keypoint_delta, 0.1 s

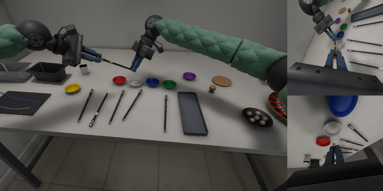R -48 366 646, -47 84 -29, 53 0 -85, 7. L -180 272 564, 71 55 44, -1 63 -78, 11. Camera 460, 0 64 77, 100 0 0

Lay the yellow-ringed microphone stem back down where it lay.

R500500500504500495497500507 L499500499507486507493512495
